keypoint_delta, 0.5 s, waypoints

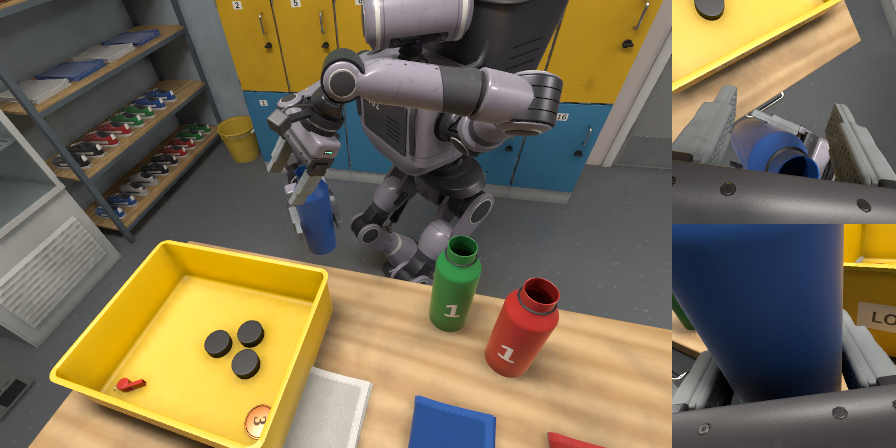R -94 534 528, 28 17 -94, -96 0 -28, 74. L -129 381 496, -56 83 -6, -50 -28 82, 73. Camera 645, -8 71 70, 99 11 0

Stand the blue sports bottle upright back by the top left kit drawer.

R500500500490499497509499503 L529486572543541481521489462
